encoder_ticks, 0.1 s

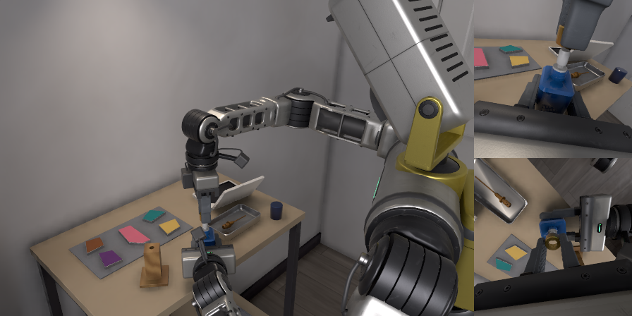R joints 94 14 -87 83 -86 95 -151, 464 -14 125, 0 0 -100, -64 77 0, 23. L joints 16 23 -38 107 61 -28 148, 470 -26 42, 54 -83 -17, -84 -54 0, 40. Torso joints 313. Base. Camera 76 648 627, 38 -82 -43, -91 -42 0
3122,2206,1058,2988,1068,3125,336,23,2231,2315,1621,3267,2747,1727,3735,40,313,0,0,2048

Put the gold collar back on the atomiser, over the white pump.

3114,2209,1053,2991,1061,3118,336,0,2231,2315,1621,3268,2746,1726,3736,30,313,0,0,2048
